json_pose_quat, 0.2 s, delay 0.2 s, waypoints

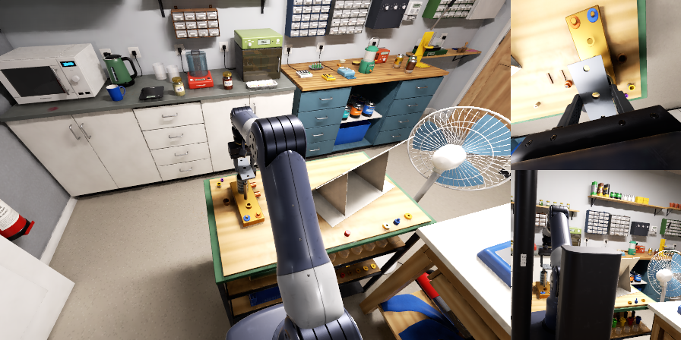R 657 11 179, 0 0 -100, -6 100 0, 53. Base. Camera 22 132 759, 71 -19 -68, -25 -97 0
{"arm": {"position": [0.657, 0.011, 0.179], "rotation": [0.002, 0.029, -1.000, -0.001], "gripper": 0.053}, "base": [0.000, 0.000, 0.000]}

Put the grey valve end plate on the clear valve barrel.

{"arm": {"position": [0.656, 0.024, 0.167], "rotation": [0.001, 0.028, -1.000, -0.002], "gripper": 0.044}, "base": [0.001, -0.001, 0.000]}
